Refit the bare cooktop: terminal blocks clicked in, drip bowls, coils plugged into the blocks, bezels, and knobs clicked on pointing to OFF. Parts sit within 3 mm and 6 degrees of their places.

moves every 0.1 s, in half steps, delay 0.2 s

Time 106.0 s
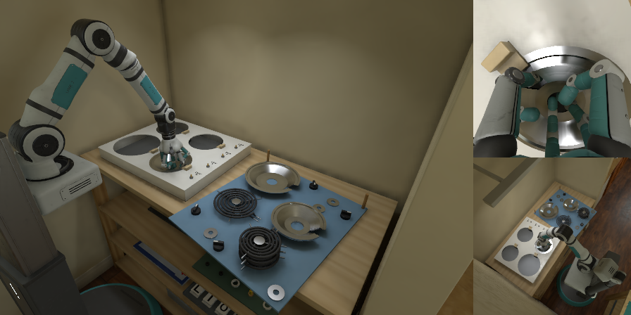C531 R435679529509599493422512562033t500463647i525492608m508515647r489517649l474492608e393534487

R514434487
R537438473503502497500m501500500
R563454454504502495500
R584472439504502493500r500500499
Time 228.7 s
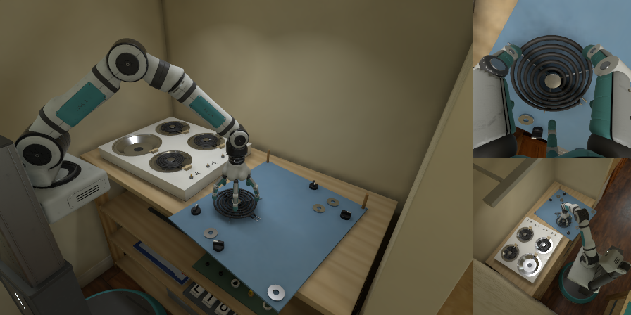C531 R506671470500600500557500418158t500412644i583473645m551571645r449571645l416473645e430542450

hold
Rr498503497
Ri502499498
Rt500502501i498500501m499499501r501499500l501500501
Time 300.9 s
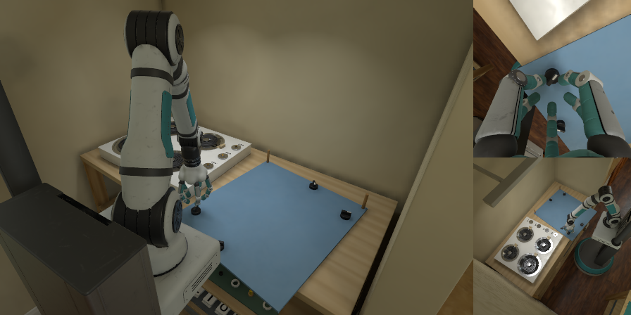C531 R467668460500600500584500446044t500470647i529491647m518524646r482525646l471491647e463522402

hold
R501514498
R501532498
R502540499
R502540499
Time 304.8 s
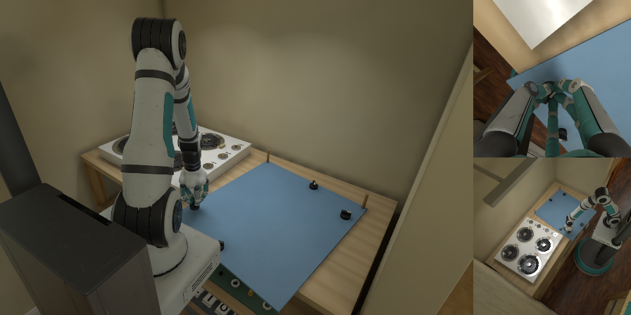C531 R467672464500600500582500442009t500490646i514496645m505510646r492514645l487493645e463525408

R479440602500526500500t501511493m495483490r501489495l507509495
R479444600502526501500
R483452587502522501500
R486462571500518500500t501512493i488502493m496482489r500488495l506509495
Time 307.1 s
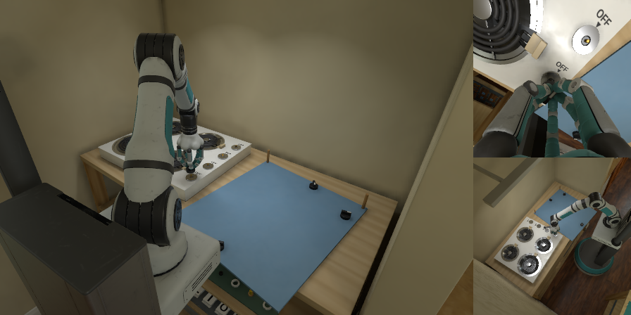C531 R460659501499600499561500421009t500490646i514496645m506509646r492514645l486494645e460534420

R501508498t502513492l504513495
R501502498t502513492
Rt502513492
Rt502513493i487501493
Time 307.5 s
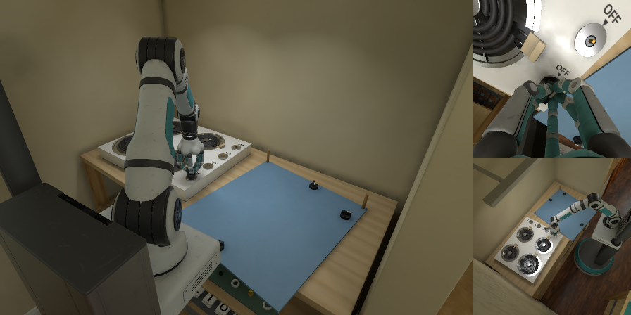C531 R460664501499600499561500421009t500490646i514496645m506509646r492514645l486494645e460536422

Rt502513493
R501502498t502512493
R501510498t502512493
R501518496t502512493l505512496
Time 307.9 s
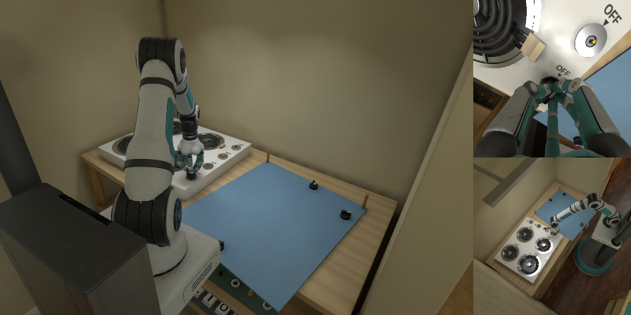C531 R460664501499600499561500421009t500490646i514495645m506509646r492514645l486494645e460536422

R501522496t502512493
R501528496499500502500t502514491i485502491m496479487r498485494l506514495
R501532496i484505490m489483487r509485490l515507490
R501534496t500515490i482506488m488482485r510484488l517507488
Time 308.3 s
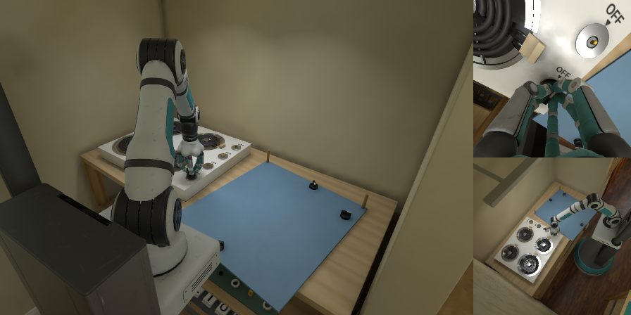C531 R460665501499600500561501421009t500490646i514496645m506509646r492514645l486494645e460537423

R499534496t500515491m488482486
R501530496498500499500
R502520494l515507490
R502510494
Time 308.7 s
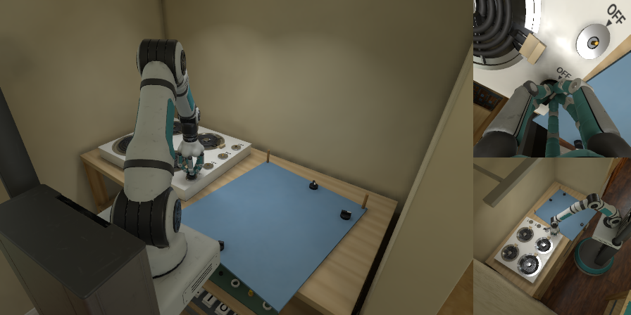C531 R460666501498600501561501421008t500491645i514497644m505510645r493514644l488494643e460538424

R502502494
R502498494
R501496496
hold
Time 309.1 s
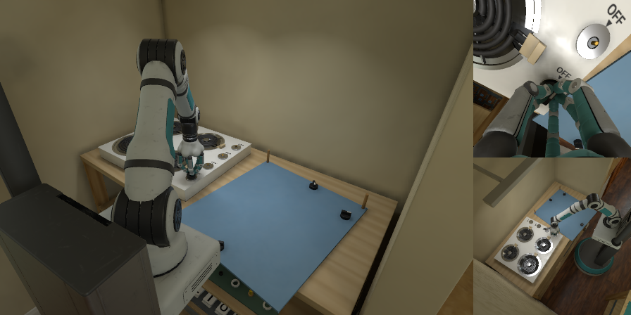C531 R460666501499600500561501421008t500491645i514497644m505510645r493514644l488494644e460537423

hold
Rt500509495i489503494m493488492r505490494l510505494
R501496496t500502499i498501499m499498499r501498499l502501499
R501494496t500499500i501500500m500501500r500501500l499500500
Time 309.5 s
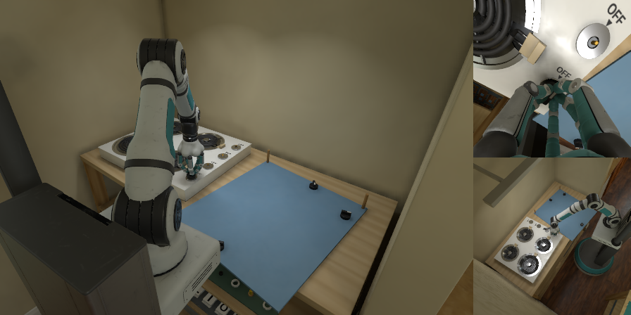C531 R460666501499600500561501421008t500491646i514497644m505510645r493514644l488494644e460537423

hold
R501494496t500500499i500500499m500500499r499500499l499500499
Rt500500499i500500499m500500499r499500499
Rt500497499i503499499m502503499r498502499l497500499
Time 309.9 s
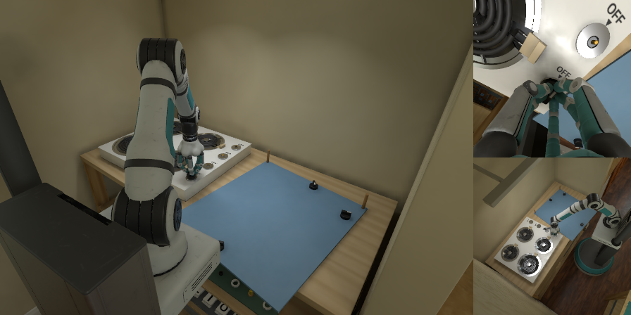C531 R460665501499600500561501421012t500489646i516496645m506512646r493516645l486493645e460537423

Rt500488499i509496500m507508500r494506501l490499501
R501496498t500483500i513495501m509510501r491509502l483497502
Rt500485501i513495502m509510501r490510502l483497502
Rt500492501i508497502m506507501l491498502
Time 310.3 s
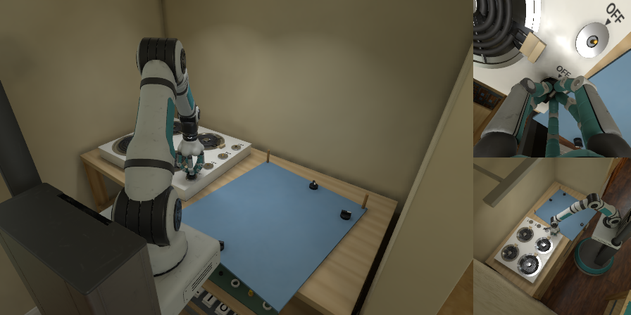C531 R460665501498600499561500421019t500484645i519495644m508514645r490518644l483492644e460537422

Ri503499501r496503501l498500501
Ri499500501r499500501
Rr500498500l503501500
Ri498500500r501498500
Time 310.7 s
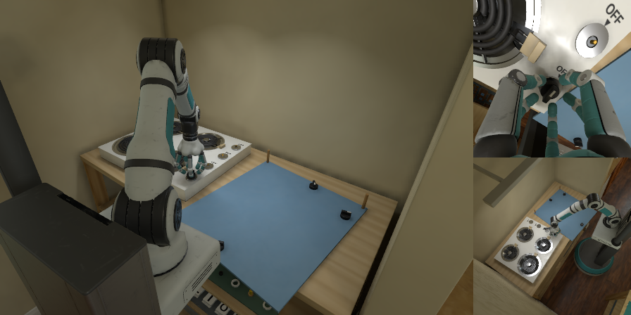C531 R460665501498600499561500421046t500470646i530491646m517524646r481527646l468490646e460537423

Rr502498500
hold
R501490496r501499500
R501474496
R514462494500502500500
R541460487500506500500
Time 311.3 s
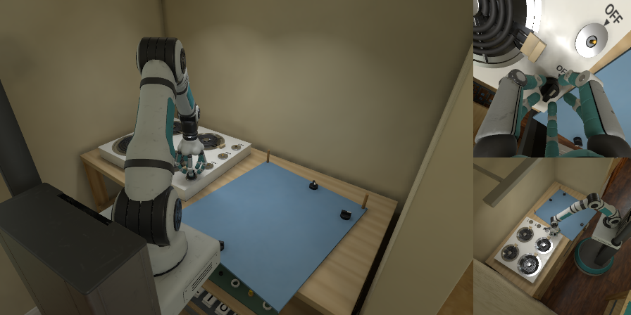C531 R460663501498600499561500421044t500470646i529491647m517524646r482525647l471491646e460536422

R571468477500510500500
R599482468500514500500
R617496463500518500500
R623504463500518500500
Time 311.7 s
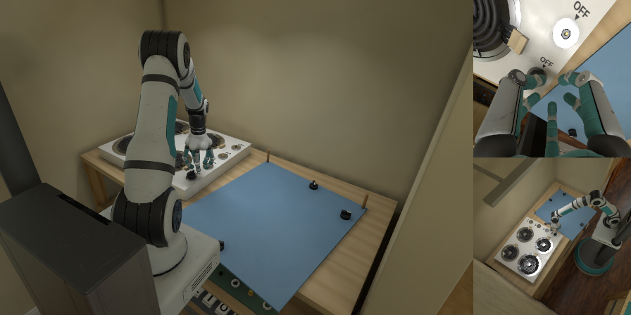C531 R471656498498600500557501418044t500470646i529491647m517524646r482525647l471491646e464532417

R621508462501518498500
R620510460501518498500
R622510460499518498500
R623510463499518498500
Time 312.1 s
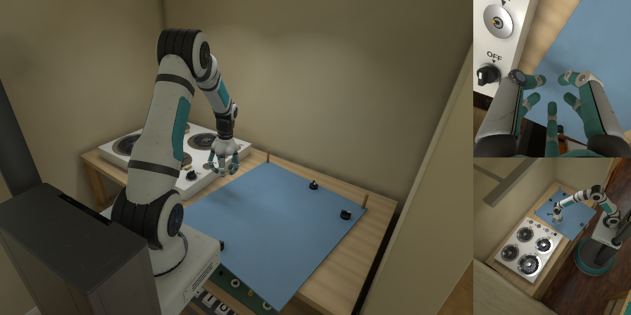C531 R497658490498600500545501411044t500470646i529491647m517524646r482525647l471491646e475531414

R621510462500518500500
R621510462500518500500
R621510462501518498500
R621510462501518498500
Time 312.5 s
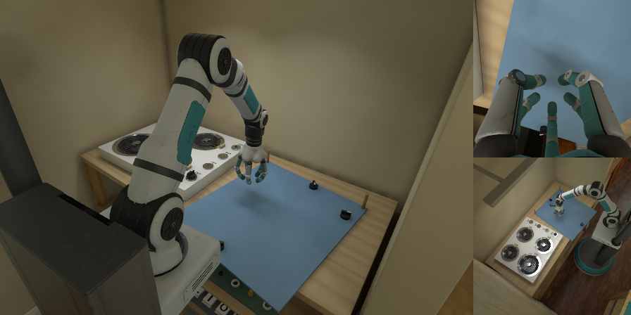C531 R524660482498600500532501405044t500470646i529491647m517524646r482525647l471491646e486533412

R621508462501518498500
R621508462499518498500
R621510462499518498500
R621510462501518498500
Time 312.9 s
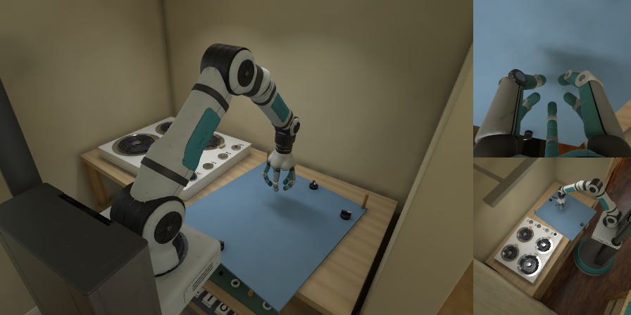C531 R551663474499600500518500402044t500470646i529491647m517524646r482525647l471491646e499538410

R621510462501518498500
R621510462501518498500
R619510463501518498500
R618510465501518498500
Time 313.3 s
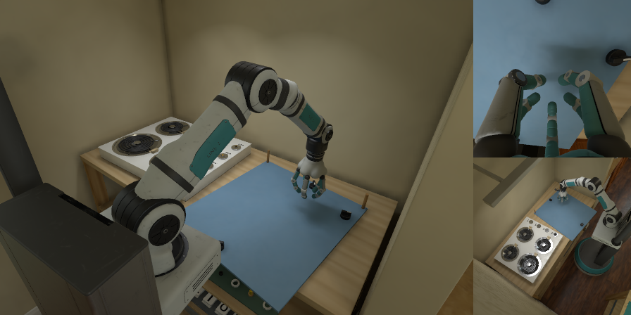C531 R578665466499600500505500400044t500470646i529491647m517524646r482525647l471491646e512547409

R609508467501516498500
R592506470501514498500
R569504476501512498500
R544502486
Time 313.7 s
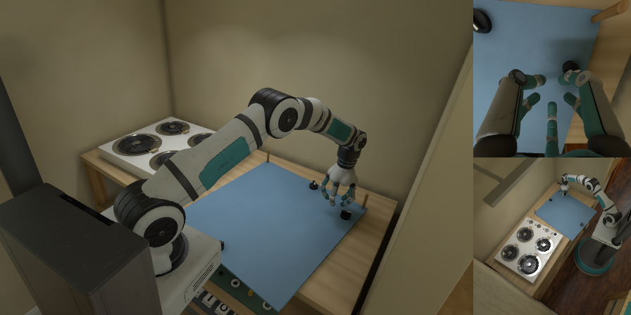C531 R603667459499600500492500400044t500470646i529491647m517524646r482525647l471491646e525561406

R523500492501504498500
hold
R499498498
hold
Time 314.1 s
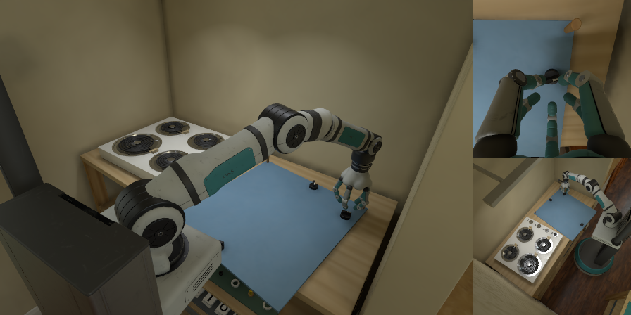C531 R612668456500600501487501401044t500470646i529491647m517524646r482525647l471491646e531571405

R498498499
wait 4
R496498499
R494498500
hold
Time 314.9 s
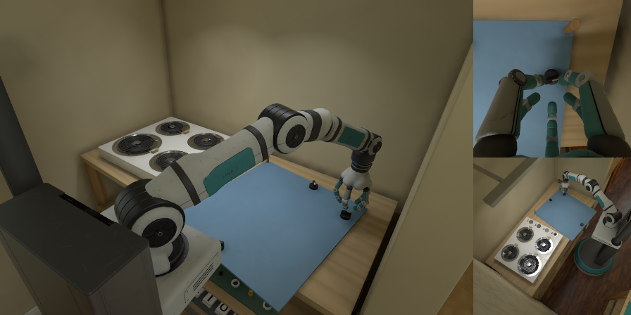C531 R612668456500600501487501401044t500470646i529491647m517524646r482525647l471491646e531571405

hold
hold
R499514498498498499500
R498530499498494499500
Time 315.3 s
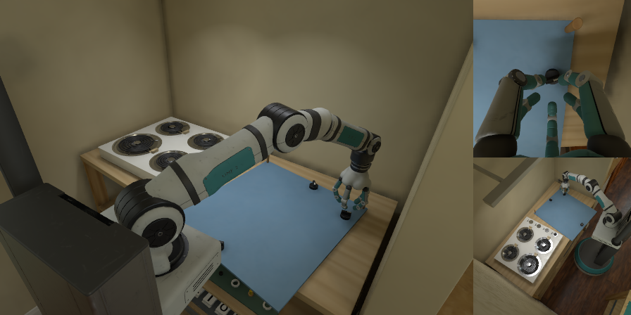C531 R612668456500600501487501401044t500470646i529491647m517524646r482525647l471491646e531570405

R496540501500494500500
R496538499500496500500
R497528497
R498518499
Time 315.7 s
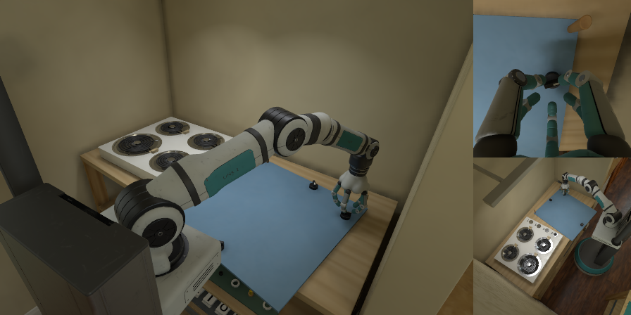C531 R612674457500600500490500401044t500470646i529491647m517524646r482525647l471491646e531574405

R498508499
hold
hold
Rt500501500i498501500m499499500r501498500l501500500
